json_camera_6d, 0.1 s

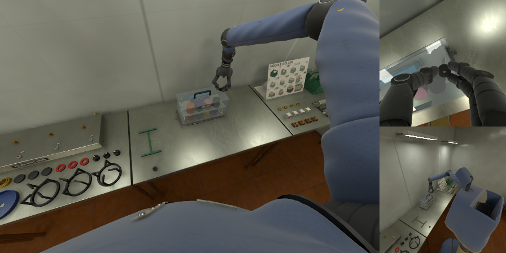R 235 -293 1032, 0 58 81, 98 17 -12, 18, tips 0 -20 176, 15 20 178, -15 22 178. Base. Head -2 54. Camera 885, 0 -58 -81
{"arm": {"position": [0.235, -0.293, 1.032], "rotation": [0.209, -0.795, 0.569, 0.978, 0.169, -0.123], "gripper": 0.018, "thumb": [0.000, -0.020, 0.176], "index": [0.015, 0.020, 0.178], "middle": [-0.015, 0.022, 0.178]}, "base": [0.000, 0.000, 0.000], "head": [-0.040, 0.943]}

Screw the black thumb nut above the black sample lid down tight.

{"arm": {"position": [0.235, -0.292, 1.032], "rotation": [0.624, -0.636, 0.455, 0.782, 0.507, -0.364], "gripper": 0.003, "thumb": [0.000, -0.008, 0.171], "index": [0.015, 0.010, 0.174], "middle": [-0.015, 0.012, 0.175]}, "base": [0.000, 0.000, 0.000], "head": [-0.042, 0.943]}
